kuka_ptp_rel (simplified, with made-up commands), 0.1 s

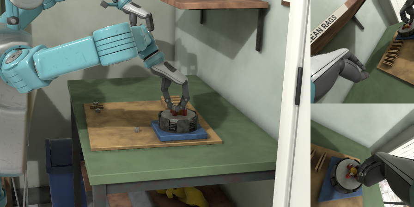R joints 141 54 -118 119 72 -91 107, 547 -309 103, 0 1 -100, 70 -72 -1, 8, tips 14 36 123, 24 58 125, 6 60 125. L joints 143 37 -110 88 -68 47 -173, 641 114 235, 13 -11 -98, -74 65 -17, 1, tips 16 -35 124, 16 -59 125, 7 -43 74. Torso joints 139. Base. Camera -153 -1614 561, 42 86 -29, 90 -44 1

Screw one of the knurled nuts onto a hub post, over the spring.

R: PTP_REL {A1 -0.28, A2 -2.50, A3 -0.39, A4 -2.35, A5 2.60, A6 -2.52, A7 5.78}
R: GRIP(0.0)
L: PTP_REL {A1 -0.03, A2 0.01, A3 -0.04, A4 0.06, A5 -0.04, A6 -0.06, A7 0.04}
L: GRIP(1.4)
